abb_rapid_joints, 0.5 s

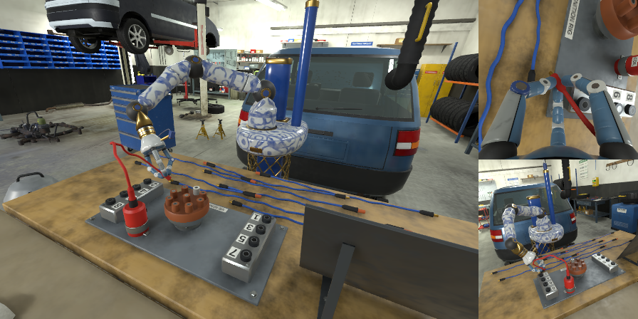R joints 61 68 45 75 -9 59 -16, 559 -193 66, 16 56 -81, 97 -25 2, 11, tips 0 -12 145, 14 7 145, -12 6 145. Torso joints 585. Base. Camera 1089 337 432, -84 -37 -39, -42 91 3
MoveAbsJ [60.8,68.2,44.7,74.7,-8.7,59.0,-16.1], vmax, fine, tool0;
g_MoveTo 11.2;
Set_thumb [0.0,-11.9,144.9];
Set_index [13.5,6.6,145.2];
Set_middle [-12.3,6.4,145.5];
Set_torso [585.1];
Set_base [0.0,0.0,0.0];

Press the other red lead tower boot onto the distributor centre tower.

MoveAbsJ [57.3,54.8,46.2,91.2,-11.6,40.7,-7.2], vmax, fine, tool0;
g_MoveTo 0.0;
Set_thumb [0.0,-3.4,140.7];
Set_index [-4.5,0.6,136.2];
Set_middle [5.5,0.4,135.6];
Set_base [-0.1,0.0,0.0];
